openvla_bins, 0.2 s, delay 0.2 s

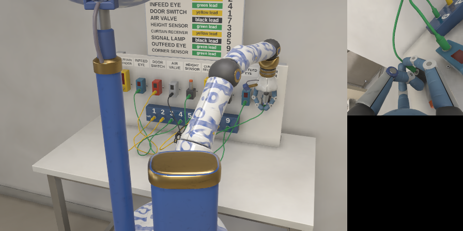R 363 -31 1426, 5 85 53, 17 -53 83, 13, tips 0 28 100, 8 -2 141, -7 -4 140. Base. Camera 781, -2 -91 -41

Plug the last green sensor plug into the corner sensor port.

128 128 128 128 128 128 19 128 128 128 128 128 128 128 128 128 128 128 128
